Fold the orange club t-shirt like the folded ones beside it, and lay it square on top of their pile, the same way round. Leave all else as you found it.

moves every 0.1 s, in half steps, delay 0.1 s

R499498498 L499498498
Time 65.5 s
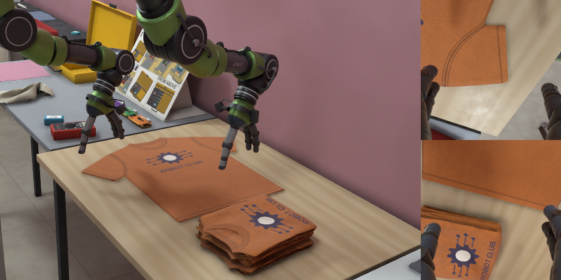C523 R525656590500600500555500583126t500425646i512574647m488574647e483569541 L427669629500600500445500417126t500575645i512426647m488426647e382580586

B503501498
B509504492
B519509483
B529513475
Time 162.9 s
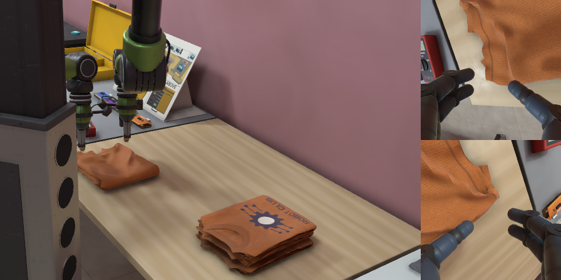C523 R442672657490588546483453586043t500470645i512529647m488529647e465595565 L413671636490588546518547414043t500531645i512471647m488471647e358598562

R537502440504500499500t500501500i500499499 L536502439503500501500t500499501i500501500
R539504440 L537504440t500499500
R538504442504500500500t500501500m500499500 L537504440502500499500
R538504442 L537504440
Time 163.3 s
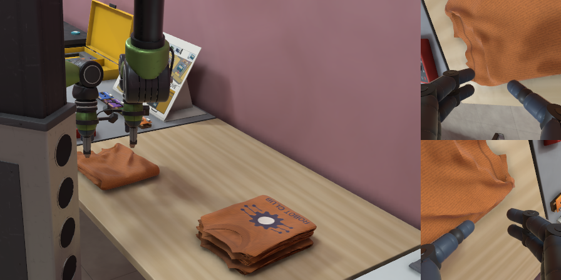C523 R448672648491588547482452586041t500470645i512528647m488529647e468598554 L418672626489587548517549414041t500530646i512472647m488472647e355598562

R538504442503502501500 L537504440502500499500
R538504442 L538506442
R538506442503502501500 L538508444502500499500
R540508443 L540510443502500499500
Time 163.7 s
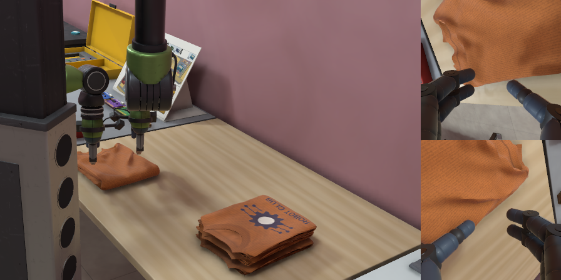C523 R454673639490587549483450585040t500471645i512528646m488528647e470598543 L424673617489587549517550415040t500529645i512472647m488472647e354598563

R538514444504500500500 L538514444503500501500
R539516446 L539516446504500500500
R534520450 L535520452
R532520455504500499500 L532520455
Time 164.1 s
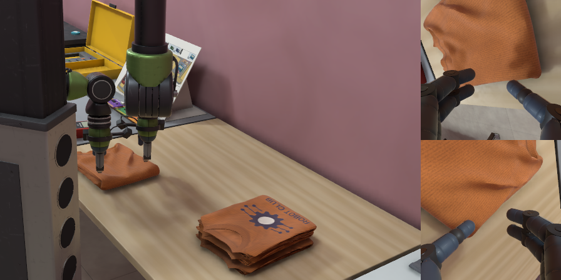C523 R460675630490586550484449584040t500471645i512528646m488528647e472598534 L431675608489586550517551416040t500529645i512472647m488472647e355598566

R525518465 L525518465
R517514472 L520512473502500499500
R511506483 L511506483
hold
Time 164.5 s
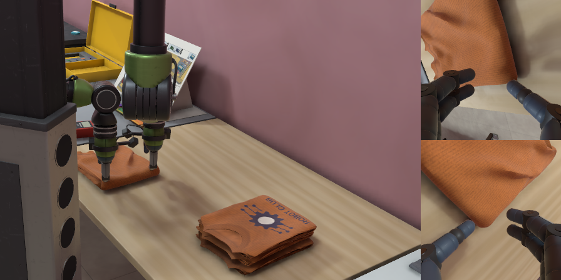C523 R465678624490585551483448584040t500471645i512528646m488528647e471597527 L435678602489585551517552417040t500529645i512472647m488472647e358598567

L500502496
R499500498501500502500
hold
hold
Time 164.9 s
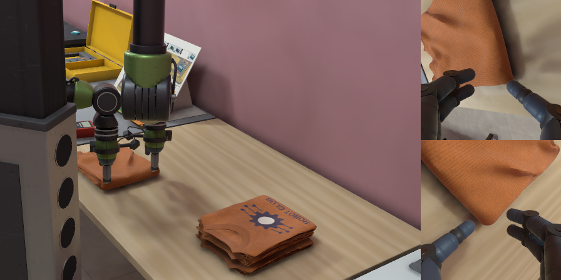C523 R465678623490585551483448584040t500471645i512528646m488528647e471597526 L436678601489585552517553417040t500529645i512472647m488472647e359598567

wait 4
L497498499
hold
hold
L498500501
hold
hold
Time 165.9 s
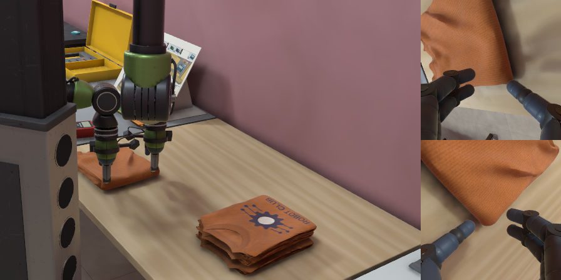C523 R465678623490585552484447583040t500471645i512528646m488528647e471597526 L436678601489585552517553417040t500529645i512472647m488472647e358598567

R500504500 L501504497
R500508500 L501510497
R500516500 L503516497500502500500
R500520500 L503520497
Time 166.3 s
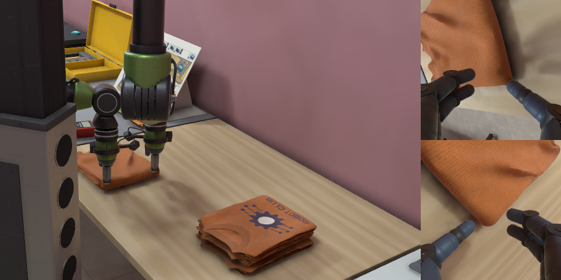C523 R465679623490585552484447583040t500471645i512528646m488528647e471597526 L436679601489585552517553417040t500529645i512472647m488472647e359598568

R501524502 L502524495
R501524502499500498500 L502526495
R503526501 L503526497
R501524502 L503524497
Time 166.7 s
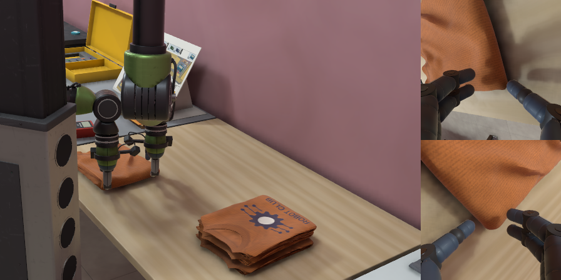C523 R466683623490585551483448584040t500471645i512528646m488528647e471597528 L437683601489585552517553417040t500529645i512472647m488472647e360598568

R501522502 L503520497
R500518500 L502518495
hold
L499506498
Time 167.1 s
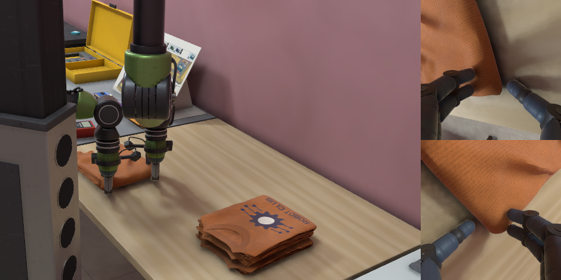C523 R466687624490585551483448584040t500471645i512528646m488528647e471598530 L437687600489585552517553417040t500528645i512472647m488472647e362598568

hold
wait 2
Rt500501500i500499500m500498499 Lt500499500i500502499m500503499
Rt500506498i500495499m500494498 L498502501500500500500t500495499i500506499m500506499
R498502501t500514496i500489498m500488497 Lt500487497i500511498m500512497
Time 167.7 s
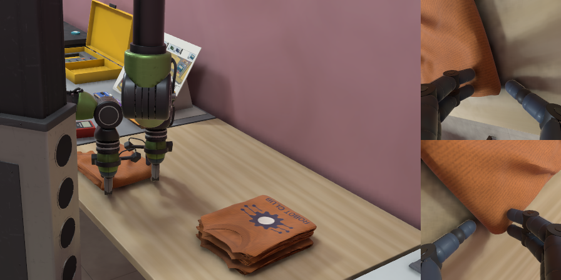C523 R466687624490585551483448584038t500472645i512528646m488528647e471598530 L437687600490585551517552416038t500527645i512472647m488472647e362598568

R499500503t500524491i500481494m500481494 L499502503t500479492i500517495m500518495
R499500503t500522491i500482494m500482494 L499500503t500480492i500517495m500517495
R499500503t500493504i500503502m500504502 L499502503t500508504i500496502m500495502
R499502503t500491506i500504504m500505504 L499502503t500510506i500494503m500494503
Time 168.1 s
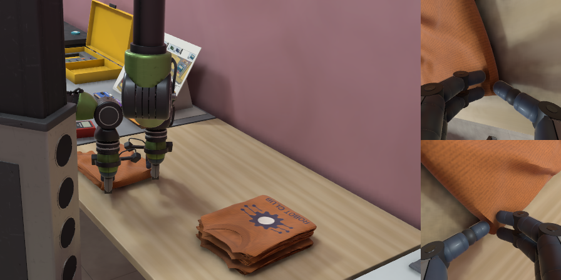C523 R466687624490585551483448584001t500493638i512512642m488511642e471598530 L437687601489585551517552416004t500508639i512488643m488488643e362598568

R498502505t500494505i500502503m500503503 L499502503t500507505i500496503m500496503
R498502505 L498502505
R498502505 Lt500500501i500500501m500500501
R497502503t500505498i500495499m500495499 L498502505t500495498i500505499m500504499
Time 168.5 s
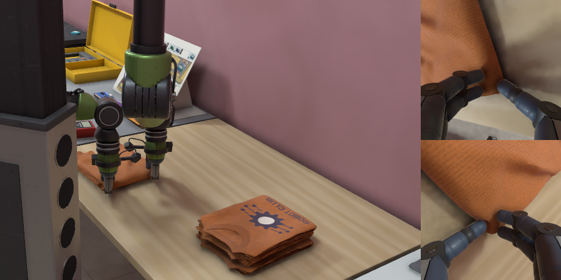C523 R466688625490585551483448584011t500487643i512515645m488514645e471598531 L437688601489585551517552416015t500516644i512483646m488484646e363598568

R497502503t500503499i500497499m500497499 Lt500489496i500509497m500509497
R497502503t500507497i500494498m500494498 L499502503t500483493i500514495m500513495
R500502504t500507497i500494498m500494498 L499502503m500511496
R500502504t500513494i500489496m500489496 L498502505t500488494i500510496m500511496
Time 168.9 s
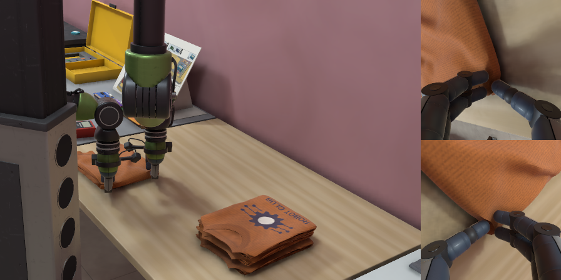C523 R465688626490585551483448584003t500491642i512511644m488511644e471598532 L437688602490585551516552416000t500507641i512491644m488491644e363598568

R500502504t500512495i500489496m500490497 L498502505t500493497i500506498m500508497
R497502503t500516491i500484493m500486494 L498502505t500491496i500507497m500510496
R497502503t500514492i500485493 L497502503i500507498
R497502503t500517490i500482491m500486493 L497502503t500484491i500513494m500517492
